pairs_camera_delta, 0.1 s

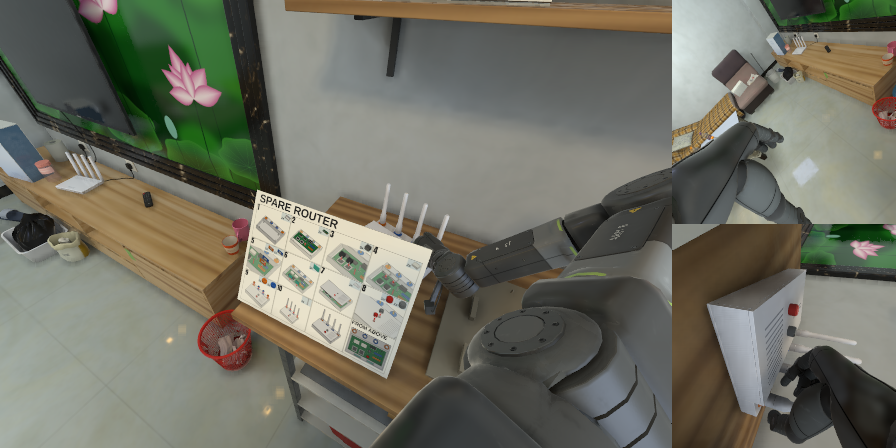R 275 83 787, 54 5 84, -74 -45 50, 21, tips 15 22 124, 15 73 125, 7 43 74, -10 40 66, -21 39 60. L -514 235 44, -1 75 66, 76 44 -48, 96, tips 15 12 123, 21 -106 124, 4 -106 125, -13 -107 122, -28 -104 102. Base. Head -39 40. Camera 639, 1 -75 -66

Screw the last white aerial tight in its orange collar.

R: position x=+0 y=+0 z=-35 rotation rx=-7.5 ry=-3.5 rz=+6.9 grip=+1 thumb thumb_x=+0 thumb_y=-1 thumb_z=+0 index index_x=+0 index_y=+1 index_z=+0 middle middle_x=+0 middle_y=+0 middle_z=-1 ring ring_x=+0 ring_y=+0 ring_z=+0 little little_x=+0 little_y=+0 little_z=+0 | L: position x=+0 y=+0 z=+0 | base forward=+0 left=+0 turn_left=+0.0
